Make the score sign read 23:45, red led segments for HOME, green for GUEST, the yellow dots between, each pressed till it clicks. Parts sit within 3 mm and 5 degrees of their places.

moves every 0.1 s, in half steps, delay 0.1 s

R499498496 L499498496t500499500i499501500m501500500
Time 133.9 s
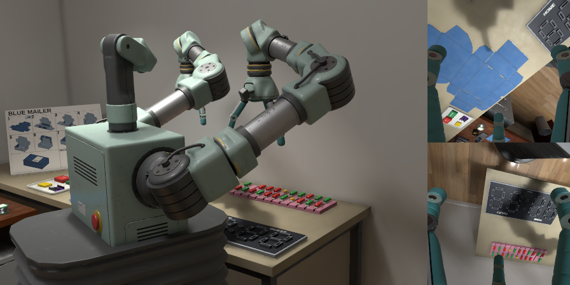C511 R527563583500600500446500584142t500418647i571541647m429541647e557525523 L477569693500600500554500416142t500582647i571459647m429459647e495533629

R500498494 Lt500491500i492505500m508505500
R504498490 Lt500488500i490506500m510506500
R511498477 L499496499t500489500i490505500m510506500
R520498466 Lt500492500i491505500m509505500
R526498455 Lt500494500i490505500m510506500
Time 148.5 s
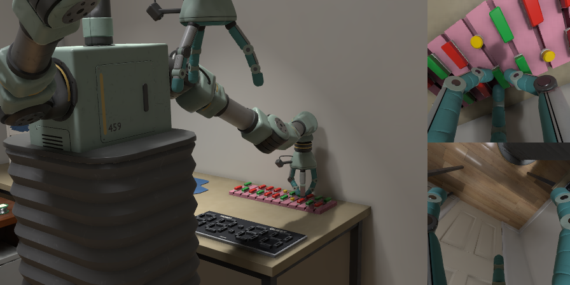C511 R499518481500600500560500580142t500418647i571541647m429541647e452480433 L570637695500600500423500564017t500517647i514492648m486492648e536572634

Lt500497499i497502499m503502499
L496496499t500482491i478513487m520512486
Lt500468480i464521470m534520469
Lt500461470i460525456m539525454
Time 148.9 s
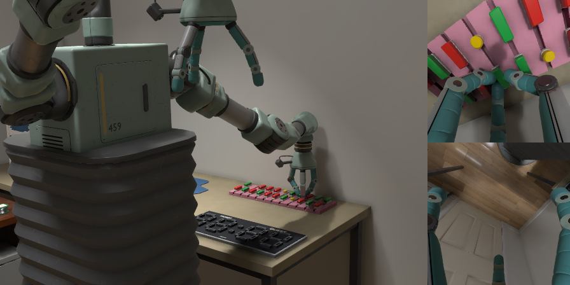C511 R499518481500600500560500580142t500418647i571541647m429541647e452480433 L570637695500600500423500564006t500516647i506494644m494494645e536572634

Li464524458
L499500499t500463472m535524457
L499506499
L497508500
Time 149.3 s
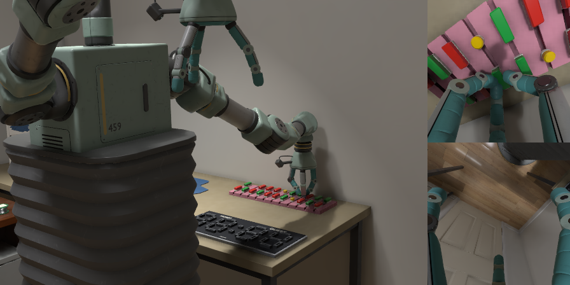C511 R499518481500600500560500580142t500418647i571541647m429541647e452480433 L570637695500600500423500564005t500515645i505493643m495493644e536572634

L497502500
L497494500i465524459
L497482500
L497466500
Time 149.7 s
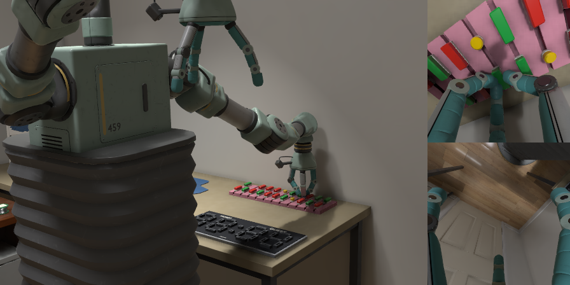C511 R499518480500600500560500580142t500418647i571541647m429541647e452480433 L570638695500600500423500564005t500515645i505493643m495493644e535573634

L499452499
L497454497
L497468497
hold
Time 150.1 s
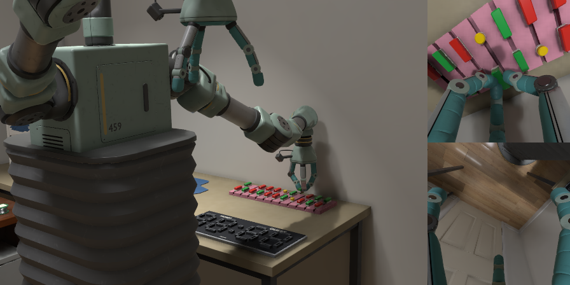C511 R499518481500600500560500580142t500418647i571541647m429541647e452480433 L570632695500600500423500564005t500515645i505493643m495493644e538571633

hold
L497496500
hold
L496494496500498500500
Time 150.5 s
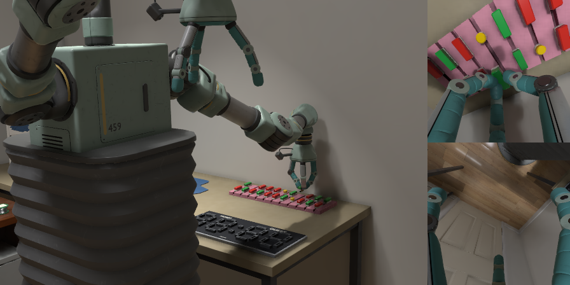C511 R499518481500600500560500580142t500418647i571541647m429541647e452480433 L570631695500600500423500564005t500515645i505493643m495493644e538570633

L492484483500492500500
L486474463500480500500
L476472428500462500500
L468476391500444500500
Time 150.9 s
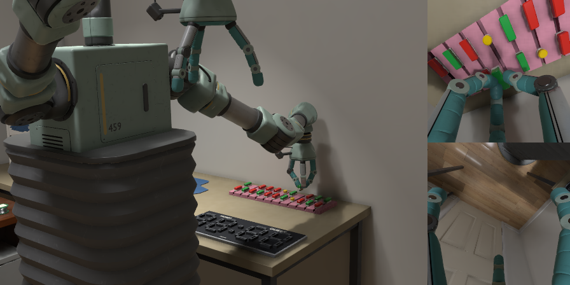C511 R499518481500600500560500580142t500418647i571541647m429541647e452480433 L569629692500600500419500559005t500515645i505493643m495493644e540571629

L460484363500430500500
L456490350499422501500
L452494346499420501500
L452496346499418501500
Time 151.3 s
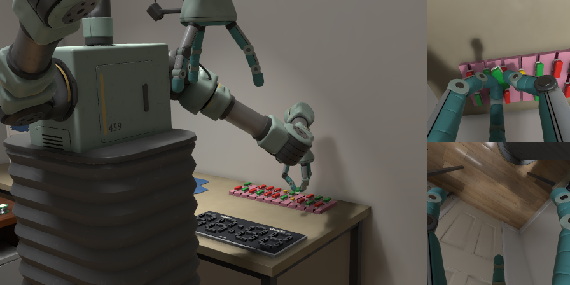C511 R500518480500600500560500580142t500418647i571541647m429541647e452480433 L563626671500600500403500524005t500515645i505493643m495493644e547574606

L452498346499418501500
L454498346499418501500
L454498346499420501500
L454498346499420501500
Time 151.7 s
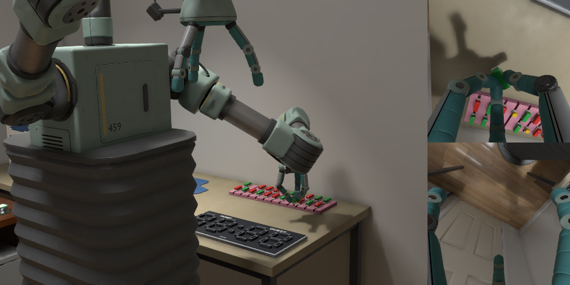C511 R499518481500600500560500580142t500418647i571541647m429541647e452480434 L556626646500600500402500478005t500515645i505493643m495493644e550573580

L453498347499420501500
L454498351499422501500e464458350
L460502371500432500500
L468508397500446500500
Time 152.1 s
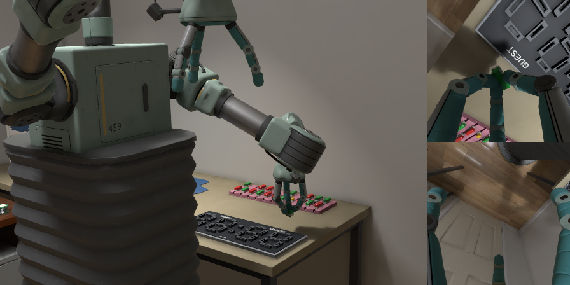C511 R499518480500600500560500580142t500418647i571541647m429541647e452480434 L549626621500600500422500438005t500515645i505493643m495493644e547566554

L478512435500464500500
L489512466
L494508489
hold
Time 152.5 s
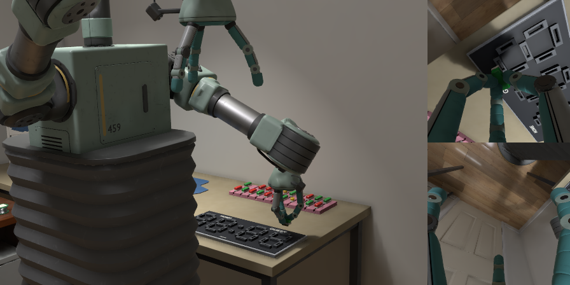C511 R499518480500600500560500580142t500418647i571541647m429541647e452480434 L546628610500600500436500423005t500515645i505493643m495493644e542563541

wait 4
L499498501
hold
L497500503
L497498503
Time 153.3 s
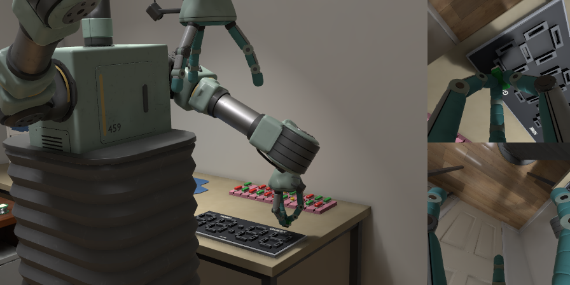C511 R499518480500600500560500580142t500418647i571541647m429541647e452480434 L546629609500600500436500423005t500515645i505493643m495493644e541563540

hold
hold
L500506500500498500500
L499516499
L499522499
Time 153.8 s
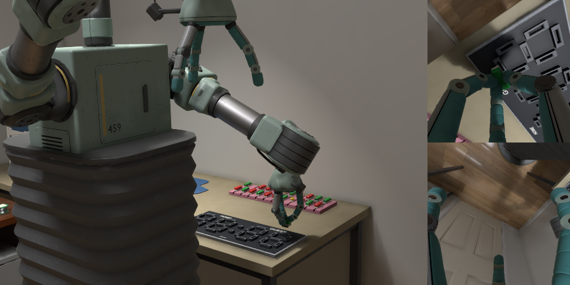C511 R499518480500600500560500580142t500418647i571541647m429541647e452480434 L546629610500600500436500423005t500515645i505493643m495493644e541563541

L497520500
L497516500
L497514500
L497512500
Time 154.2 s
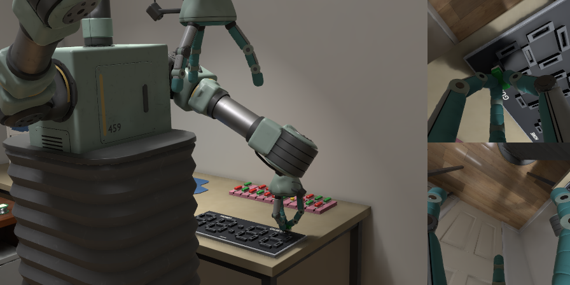C511 R499518480500600500560500580142t500418647i571541647m429541647e452480434 L546633610500600500436500423005t500515645i505493643m495493644e540565541

L499510501
L499508501
hold
hold
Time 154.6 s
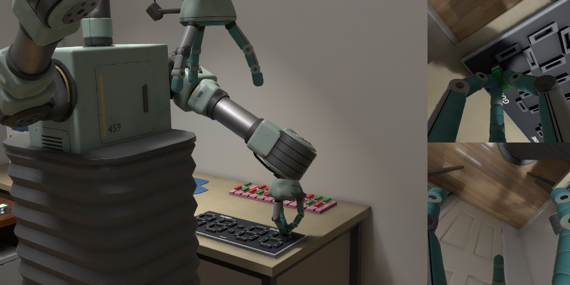C511 R499518480500600500560500580142t500418647i571541647m429541647e452480434 L546635610500600500436500423005t500515645i505493643m495493644e540566541

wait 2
L499510501
L499520501
L499530501
L499536501m535524458
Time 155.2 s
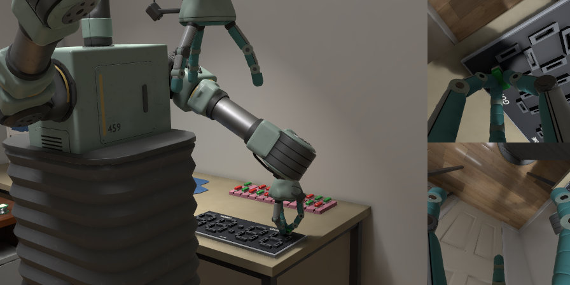C511 R499518480500600500560500580142t500418647i571541647m429541647e452480434 L546636609500600500436500423004t500515645i505493643m495493644e539567541

L499536501
L499532501
L500520503499500501500
L500506503
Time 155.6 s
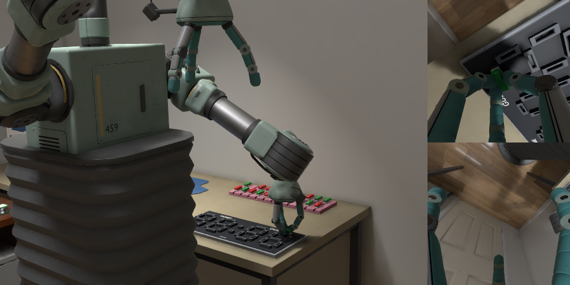C511 R498518480500600500560500580142t500418647i571541647m429541647e452480434 L546636609501600501437501423005t500514644i504493643m496493643e539567541

L500500503
L500496503
L500496503
hold
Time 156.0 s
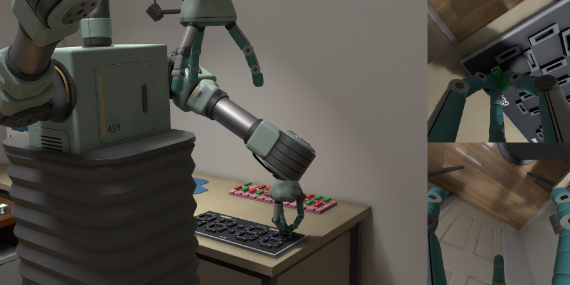C511 R499518480500600500560500580142t500418647i571541647m429541647e452480434 L546636609500600500437500423005t500514645i504493643m495493644e539567541

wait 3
Lt500472481i471520471m529521470
Lt500490495i489508492m512508492
Lt500501500i501500500m499500500
L499496501t500502500i501499500m499499500
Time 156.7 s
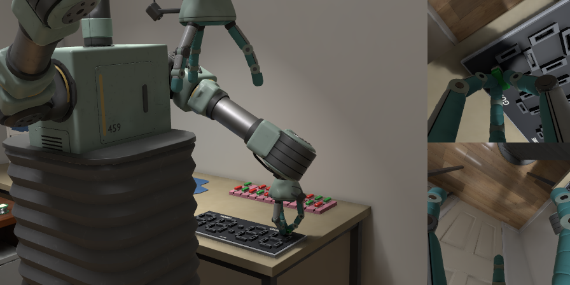C511 R499518480500600500560500580142t500418647i571541647m429541647e452480434 L546636609500600500437500423006t500516645i505493644m495493644e539566541

L499480501t500502500i502498500m498498500
L499462504500498500500t500503500i503498500m497498500
L506452517500488500500t500507500i509497501m490496501
L515454535500474500500i510497502m489497501
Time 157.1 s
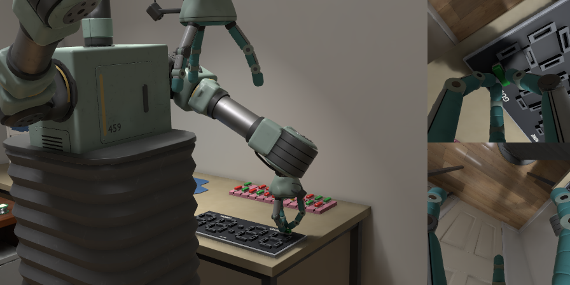C511 R499518480500600500560500580142t500418647i571541647m429541647e452480434 L546633610500600500437500422013t500519646i508491644m492491645e540565541

L533468568500450500500t500503501i509498502m491498502
L550482599500428500500i506499502m494499501
L564490625500408500500e573462625
L570496636500398500500e566462638
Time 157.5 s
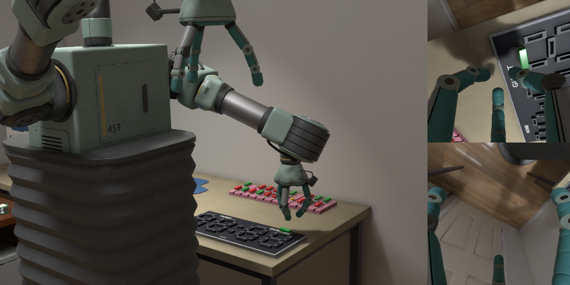C511 R499518480500600500560500580142t500418647i571541647m429541647e452480434 L552628621500600500462500408029t500524646i518488646m481488646e549559550

L573496642500394500500i501500500e556462645
L573498642501394499500i501500500
L573496642501394499500
L571496638501396499500
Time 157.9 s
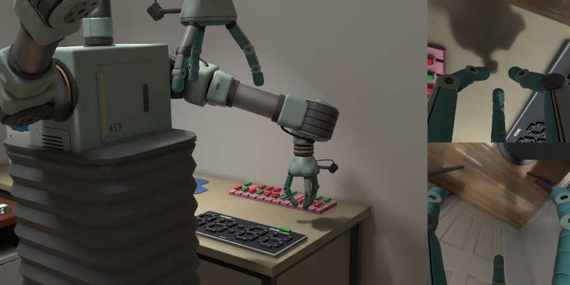C511 R500518481500600500560500580142t500418647i571541647m429541647e452480434 L564628644499600500520500402030t500524647i520488647m480488646e559553574

L567502631501400499500
L560510618501410499500
L543514587501434499500
L527512555501458499500
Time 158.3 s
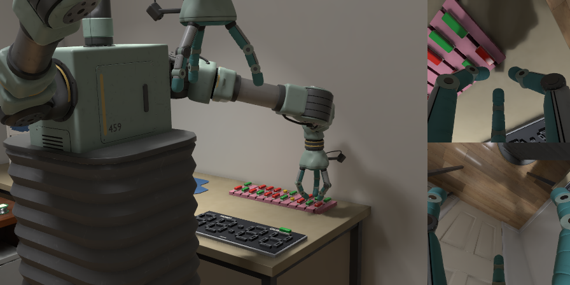C511 R499518481500600500560500580142t500418647i571541647m429541647e452480434 L575629665499600500568500427031t500524647i520488647m480488646e561547598

L513506524501480499500
hold
L500498500
hold
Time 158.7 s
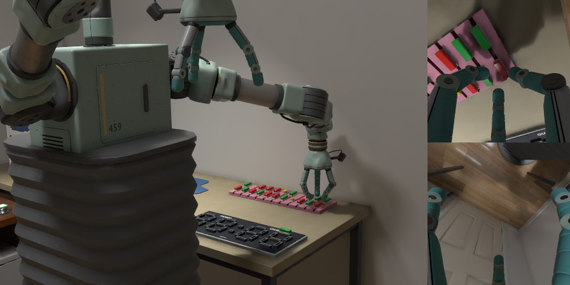C511 R499518481500600500560500580142t500418647i571541647m429541647e451480433 L578631670500600500577500436031t500524647i520488647m480488646e560548606

hold
hold
L497514500
L497530500
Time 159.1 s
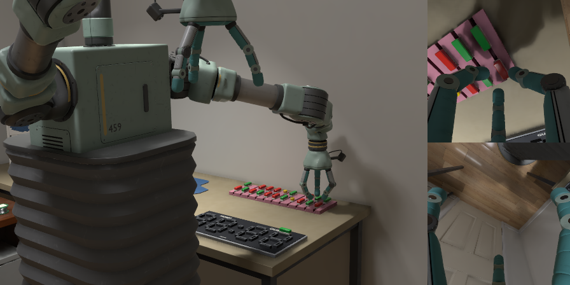C511 R499518481500600500560500580142t500418647i571541647m429541647e452480433 L578631670500600500577500436031t500524647i520488647m480488646e560548607

L497538500
L497532500
hold
L499506499
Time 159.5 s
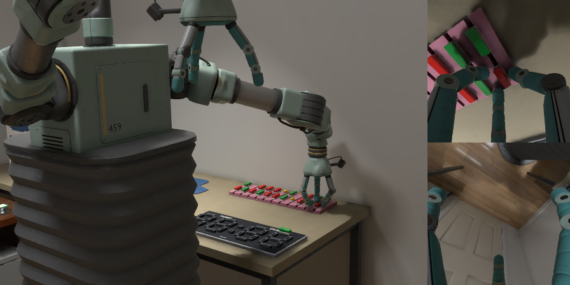C511 R499518481500600500560500580142t500418647i571541647m429541647e452480433 L578637670500600500577500436031t500524647i520488647m480488646e558552608

hold
hold
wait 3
Lt500495500i496503500m504503500
hold
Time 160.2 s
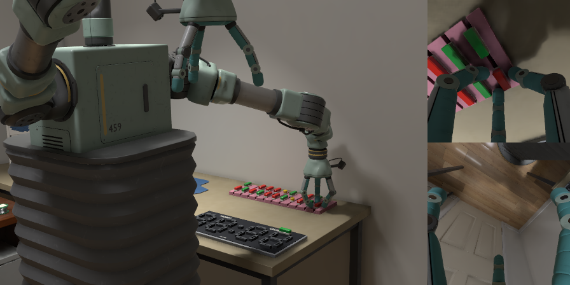C511 R499518481500600500560500580142t500418647i571541647m429541647e452480433 L578638670500600500577500436030t500524647i520488647m480488646e558552608

Lt500495500i496503500
Lt500495500i495502500m504502500
Lt500495500i495502500m504502500
Lt500499500i495502500m504502500
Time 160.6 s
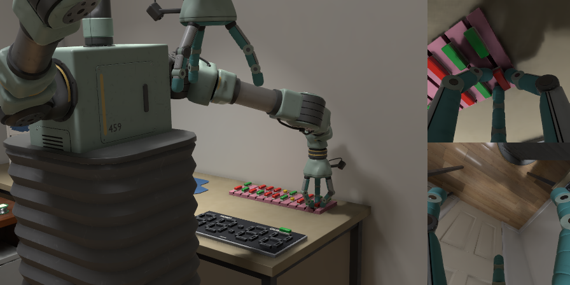C511 R499518481500600500560500580142t500418647i571541647m429541647e452480433 L578638670500600500577500436019t500517647i515491647m484491647e558552608

Lt500501500i500501500m504503500
Lm505504499
Li501500499m505504499
Lm505504499
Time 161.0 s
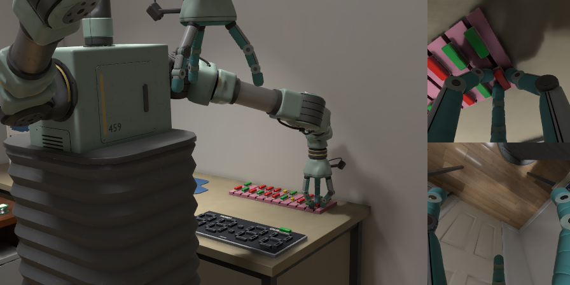C511 R499518481500600500560500580142t500418647i571541647m429541647e452480433 L578637670500600500577500436016t500519647i514492647m488493647e558552608

Lm502502500
Lt500483492i481511489m518511488
Lt500469480i465520471m533520469
Lt500461470i460524456m540525452
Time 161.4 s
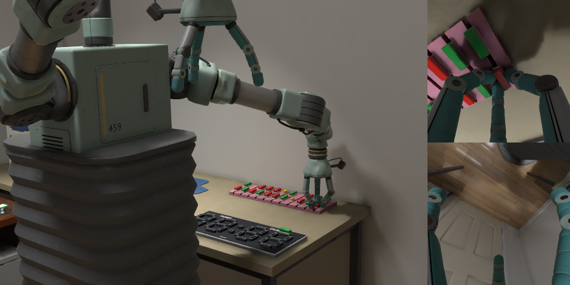C511 R499518481500600500560500580142t500418647i571541647m429541647e452480433 L578638670500600500577500436007t500517647i507494644m495494645e558552608

L497500500i465523459m535524456
L497506500t500464472i465523460m535524457
L497508500t500464473
L497502500
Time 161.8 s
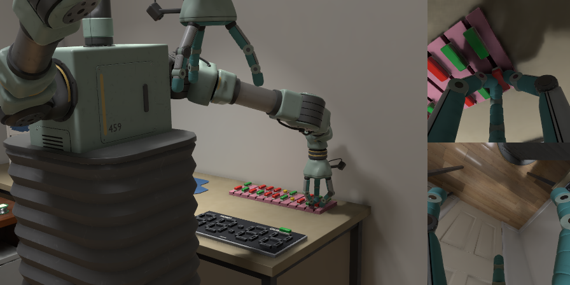C511 R499518481500600500560500580142t500418647i571541647m429541647e452480433 L578638670500600500577500436005t500514645i505493643m496493644e558553608

L497494500
L497482500
L497466500
L497452500
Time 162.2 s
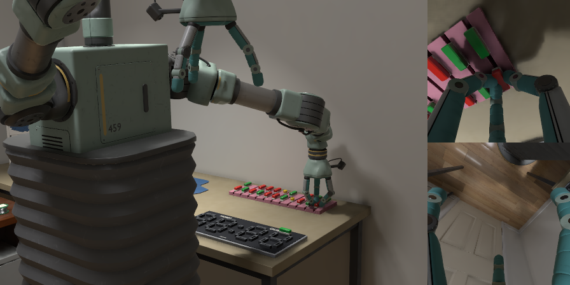C511 R499518481500600500560500580142t500418647i571541647m429541647e452480434 L578637670500600500577500436005t500514645i505493643m496493644e558553608

L496454499
R494498497 L497468497
L497484497
hold
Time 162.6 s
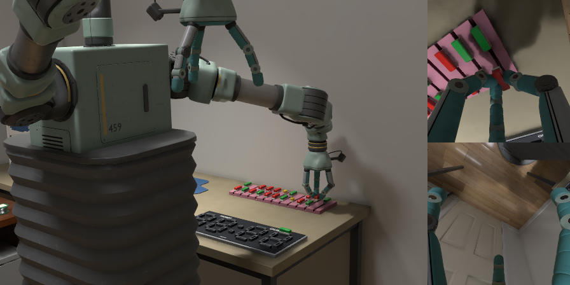C511 R499518480500600500560500580142t500418647i571541647m429541647e451480433 L578631670500600500577500436005t500514645i505493643m496493644e560548607

hold
L483484494500510500500
L460472486500524500500
L424468468500546500500
